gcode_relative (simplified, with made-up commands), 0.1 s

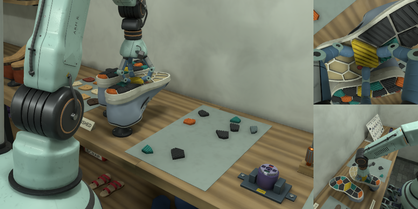R 362 179 169, 0 0 -100, -57 82 0, 44, tips 0 -32 134, 27 15 133, -23 14 132. Base. Camera -301 -620 542, 63 66 -41, 72 -70 0

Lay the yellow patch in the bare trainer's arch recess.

G91 G1 X0.0 Y0.0 Z0.0 A0.0 B0.0 C0.0 S48.4
